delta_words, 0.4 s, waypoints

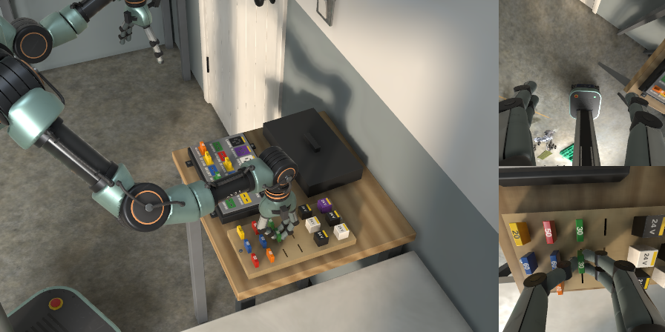R 79 1217 979, 5 100 2, 92 -5 38, 3, tips 0 -11 145, 12 8 146, -12 8 146. L -297 1048 1512, 0 100 0, 75 0 -66, 126, tips 0 75 145, 12 -74 147, -12 -74 147. Base. Camera 1243, 1 71 70, 100 -1 0

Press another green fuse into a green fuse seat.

R left 21 up 45 away 17 tipaway 0 close 3t500540469i500467478m500468479 L right 0 tipaway 0 B500500500
